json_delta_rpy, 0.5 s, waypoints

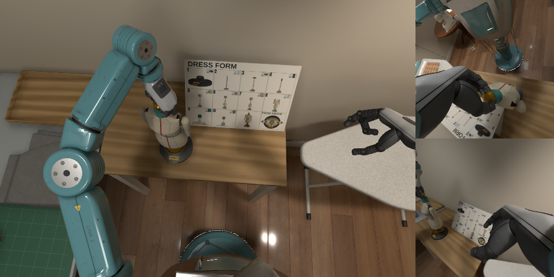R 457 -262 482, -10 56 -82, 99 17 0, 37, tips 15 11 124, 15 82 125, 6 43 74. L 544 228 416, 25 28 -93, 56 74 37, 25, tips 15 -26 124, 23 -66 125, 7 -65 125. Base. Camera 217 65 1095, 33 3 -95, 7 -100 -1

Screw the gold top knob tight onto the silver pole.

{"right": {"position": {"x": 0.4, "y": 0.1, "z": 0.6}, "rotation": {"roll": 0.4, "pitch": -0.3, "yaw": 0.1}, "thumb": {"thumb_x": 0.0, "thumb_y": 0.1, "thumb_z": 0.0}, "index": {"index_x": 0.1, "index_y": -0.5, "index_z": 0.0}, "middle": {"middle_x": 0.0, "middle_y": 0.0, "middle_z": 0.1}}, "left": {"position": {"x": 0.2, "y": -0.2, "z": -0.4}, "rotation": {"roll": 0.4, "pitch": 0.1, "yaw": -17.8}, "grip": 0.23, "thumb": {"thumb_x": 0.0, "thumb_y": 0.1, "thumb_z": 0.0}, "index": {"index_x": 0.1, "index_y": 0.0, "index_z": 0.0}}, "base": {"forward": -0.4, "left": -0.6, "turn_left": 0.0}}
